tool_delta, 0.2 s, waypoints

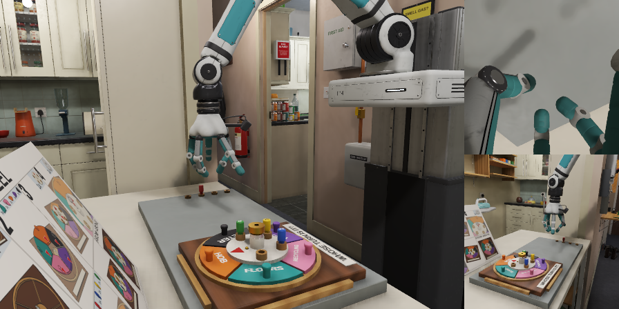R -62 174 820, 0 100 0, -91 0 -42, 33, tips 0 -24 146, 109 -36 132, 15 20 147, -14 19 146, -111 -36 131. Base. Camera 319, 0 16 99, 100 3 0

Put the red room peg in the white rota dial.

R434490506500500496499t500500500i504499496m500500500r499500500l498499498 B500499500
